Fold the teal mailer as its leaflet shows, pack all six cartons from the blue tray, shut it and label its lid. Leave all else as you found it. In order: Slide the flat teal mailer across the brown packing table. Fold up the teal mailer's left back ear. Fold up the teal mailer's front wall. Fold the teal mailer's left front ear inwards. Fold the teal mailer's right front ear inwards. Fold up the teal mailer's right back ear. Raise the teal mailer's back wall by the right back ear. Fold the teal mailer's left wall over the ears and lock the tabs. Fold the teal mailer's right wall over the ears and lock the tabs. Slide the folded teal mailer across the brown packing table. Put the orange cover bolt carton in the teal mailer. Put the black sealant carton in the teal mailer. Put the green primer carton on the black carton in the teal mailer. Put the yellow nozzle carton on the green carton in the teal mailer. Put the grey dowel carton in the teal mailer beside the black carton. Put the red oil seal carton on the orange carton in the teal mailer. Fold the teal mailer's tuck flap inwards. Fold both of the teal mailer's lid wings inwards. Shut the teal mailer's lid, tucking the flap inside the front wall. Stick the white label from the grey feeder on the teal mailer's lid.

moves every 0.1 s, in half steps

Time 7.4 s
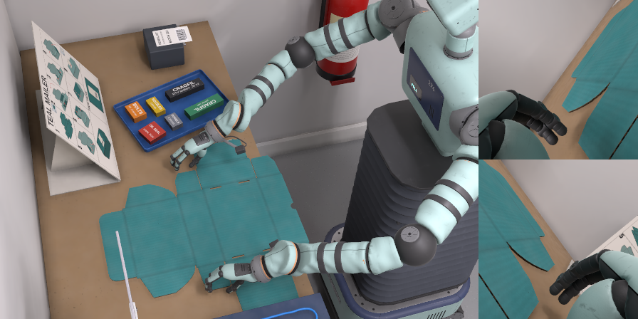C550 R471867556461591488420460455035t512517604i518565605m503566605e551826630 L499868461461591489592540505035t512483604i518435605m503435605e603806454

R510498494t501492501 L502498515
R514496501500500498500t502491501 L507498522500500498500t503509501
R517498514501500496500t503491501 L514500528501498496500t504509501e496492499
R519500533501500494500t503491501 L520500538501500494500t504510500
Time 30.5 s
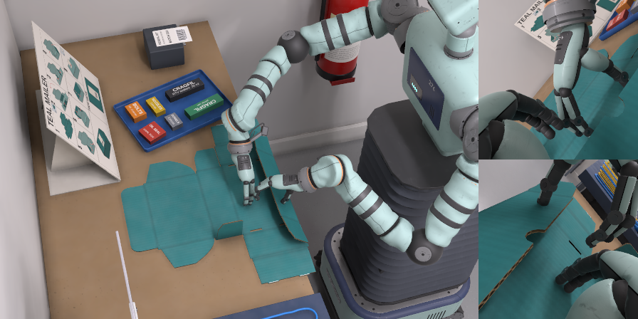C550 R513869537495600498520499402071t512498605i517582605m503583605e545814621 L530859523467594500594533499059t512498605i518426605m503426605e622851482

hold
Lt498486500
Rm503504501
Lt498485499
Rm503503501
Rt502502500
Lt499484499
hold
Lt499483499
hold
Rt501503501 Lt499483499
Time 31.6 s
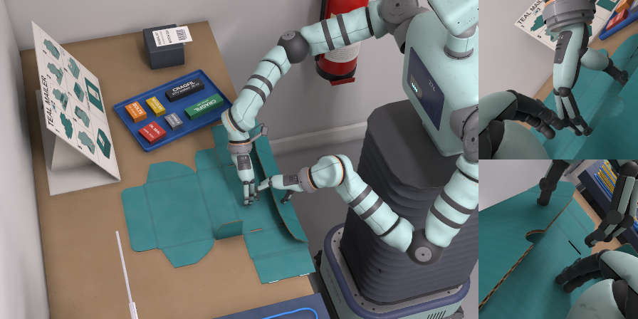C550 R513869537495600498520499402072t513498604i517582605m503582605e545814621 L530859523467594500594533499058t513497604i518426605m503426605e622851482

Rm503502501 Lt499483499
Rt502504501 Lt499482499
L502496499499498498500
L516488502500494490500t499482499
L531482508501494486500
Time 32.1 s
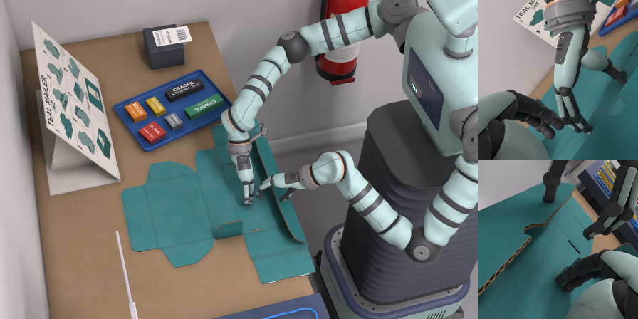C550 R513869537495600498520499402072t514497605i517582605m504582605e545814621 L532857524472596500596528502045t512484604i518426605m503426605e622852484

Rm502502501 L544480513499496485500t500494500
L548466506499498487500t500499500e503506519
Rt500504500m501502501 L544442488500498492500t500503501e494502515
L553450468500496490500t500506501e507508512
